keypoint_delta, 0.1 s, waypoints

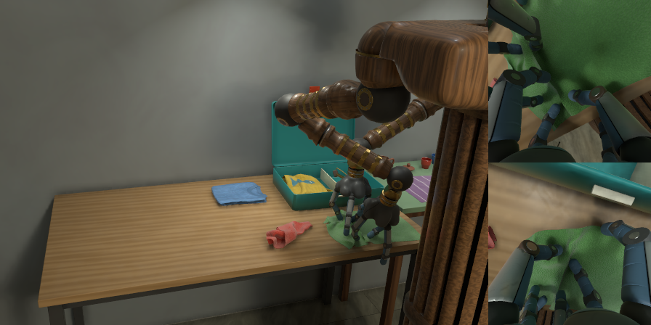R 426 854 1617, -2 100 1, 96 2 -28, 23, tips 0 -32 179, 90 0 179, 0 11 178, -116 0 176. L 466 854 1485, -17 93 32, 94 6 35, 31, tips 0 10 176, 62 0 179, 1 -41 181, -113 0 177. Base. Camera 872, 1 37 93, 100 -3 0

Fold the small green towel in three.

R500500500495501501503501498t500500500i500500500m500502501r500500500 L498501499500499500508501504t500502502i500500500m499506500r500500500 B500500500
